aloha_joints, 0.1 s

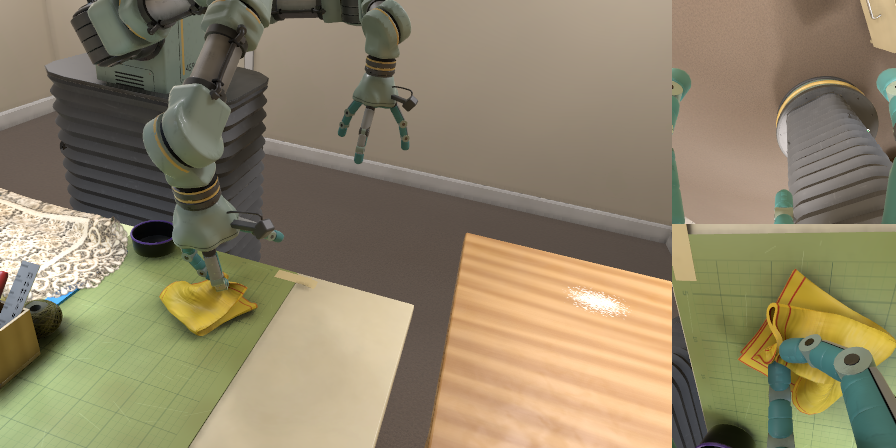R joints 118 12 127 100 -94 -67 44, 413 -488 794, 10 17 -98, -49 -85 -20, 70, tips 0 -113 127, 8 0 143, -9 1 144. L joints 100 5 -95 78 -113 107 -52, 521 -34 877, 0 0 -100, 0 -100 0, 142, tips 0 82 147, 71 -41 147, -71 -41 147. Torso joints 230. Camera 719 -1047 1273, -21 84 -50, 95 30 10
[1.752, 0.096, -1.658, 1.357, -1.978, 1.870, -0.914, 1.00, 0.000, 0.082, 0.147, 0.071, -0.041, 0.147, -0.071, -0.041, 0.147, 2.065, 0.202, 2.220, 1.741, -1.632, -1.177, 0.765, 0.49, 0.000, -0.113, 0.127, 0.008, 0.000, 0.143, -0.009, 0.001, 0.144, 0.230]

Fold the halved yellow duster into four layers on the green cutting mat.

[1.752, 0.095, -1.657, 1.358, -1.978, 1.870, -0.913, 1.00, 0.000, 0.082, 0.147, 0.071, -0.041, 0.147, -0.071, -0.041, 0.147, 2.006, 0.075, 2.208, 1.778, -1.623, -1.086, 0.789, 0.39, 0.000, -0.113, 0.127, -0.002, -0.001, 0.139, 0.002, -0.001, 0.139, 0.230]
